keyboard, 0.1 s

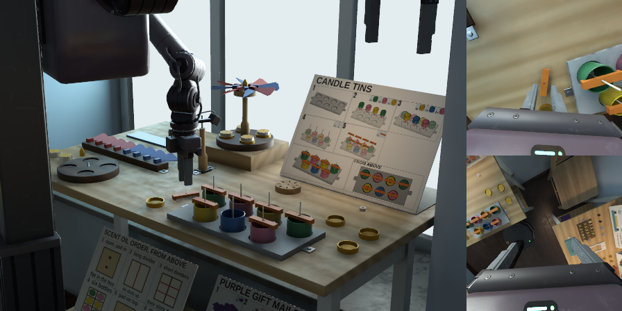R 255 171 1107, 0 100 0, 48 0 -88, 110. L -121 613 1698, 0 100 0, 43 -1 -90, 26. Base. Camera 665, 0 31 95, 100 0 0

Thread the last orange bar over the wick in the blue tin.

L> f6
